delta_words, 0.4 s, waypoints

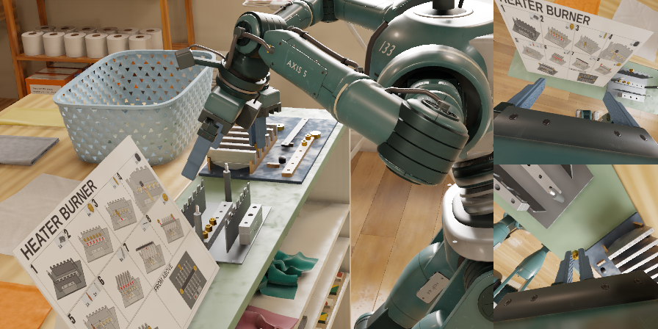R -13 667 1654, 1 100 0, -69 0 72, 12. L -92 478 1140, -46 88 11, 25 1 97, 110. Base. Camera 792, -2 40 92, 100 5 0

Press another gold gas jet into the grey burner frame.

R left 69 up 9 near 126 ccw 1 close 12 L right 0 tipaway 0
